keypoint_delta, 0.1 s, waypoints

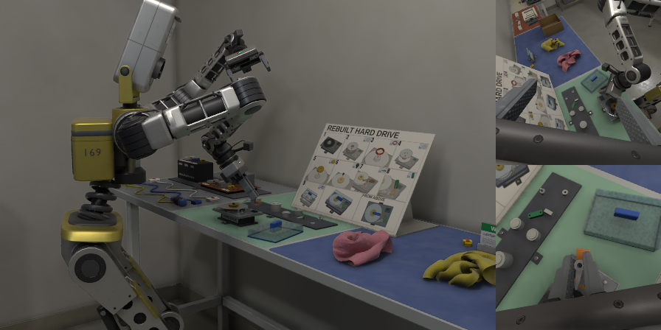R 19 366 1701, 59 80 -9, -17 1 -99, 14. L 12 1 1922, 30 53 -80, -92 39 -8, 110. Base. Camera 1259, 0 16 99, 100 0 0

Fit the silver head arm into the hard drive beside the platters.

R464500492499499504505499513 L500501500 B500500500
